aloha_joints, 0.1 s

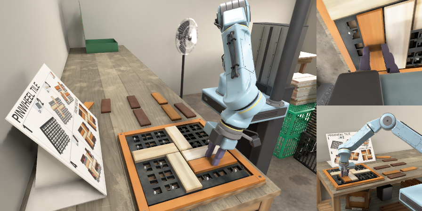R joints -42 51 19 83 -56 52 69, 478 477 910, 30 0 -95, 0 -100 0, 26. Torso joints 540. Base. Camera 777 847 1304, -29 -85 -44, -95 32 0
[-0.734, 0.894, 0.324, 1.445, -0.978, 0.910, 1.206, 0.37, 0.540, 0.000, 0.000, 0.000]

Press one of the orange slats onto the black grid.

[-0.712, 0.867, 0.356, 1.453, -0.985, 0.944, 1.184, 0.37, 0.538, 0.000, 0.000, 0.000]
